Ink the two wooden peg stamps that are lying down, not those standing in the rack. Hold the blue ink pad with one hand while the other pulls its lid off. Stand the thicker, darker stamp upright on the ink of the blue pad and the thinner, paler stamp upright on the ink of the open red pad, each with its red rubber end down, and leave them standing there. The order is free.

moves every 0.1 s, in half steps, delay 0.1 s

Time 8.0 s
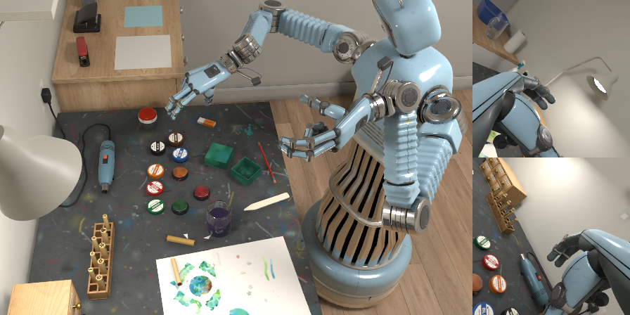C548 R475757529475597506422483440108t516523626i526655627m507655627r491563572l480560563e537734621 L537681436408506538537491592108t516477626i526345627m506345627r491437572l479439563e608741423

R526496512489518474500e498502497
R520498509493512481500e498502497
R513500506497508488500
hold
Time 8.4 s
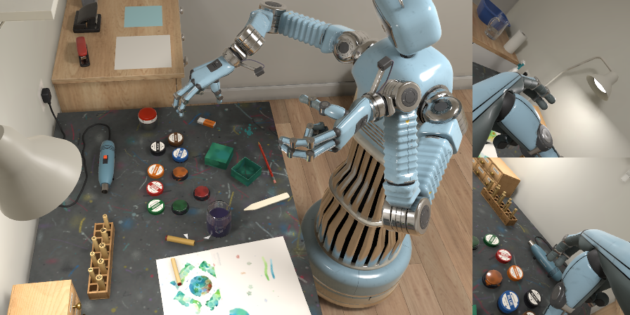C548 R481757532497600499412497453108t516523626i526655627m507655627r491563572l480560563e536735620 L537681436408506538537490592108t516477626i526345627m506345627r491437572l479439563e609741423

hold
R496508498t500502500i500498500m500498500
R490522495t500508502i500488500m500488500
R480542491t500510502i500488500
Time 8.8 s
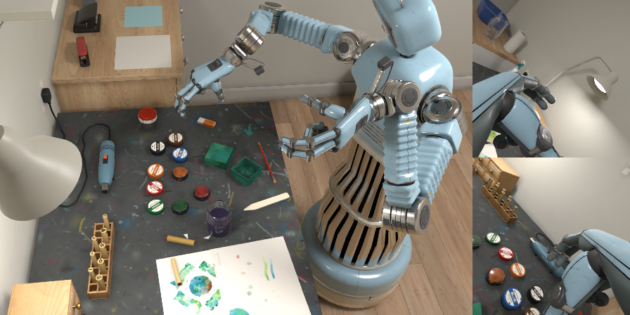C548 R482758532498600499411498454108t516523626i526655627m507655627r491563572l480560563e536736620 L537681436408506538537490592108t516477626i526345627m506345627r491437572l479439563e609741423

R473558486t500511500i500488500m500488500
R466574483t500511499i500488500m500488500
R461582482t500510499i500488500m500488500
R464578482i500490500m500490500
